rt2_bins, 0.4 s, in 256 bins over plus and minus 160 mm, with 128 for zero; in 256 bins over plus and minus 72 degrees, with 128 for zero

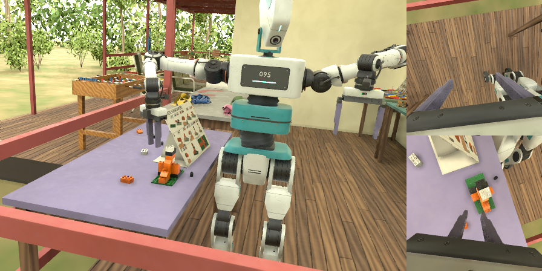R 290 -439 170, -8 4 -100, 51 86 0, 40. L 329 362 326, 0 0 -100, 0 -100 0, 128. Base. Camera 1673 63 618, -94 -19 -26, -22 97 7

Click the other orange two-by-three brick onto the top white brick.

0 160 89 96 125 125 70 152 128 128 128 128 128 128 0 128 128 128
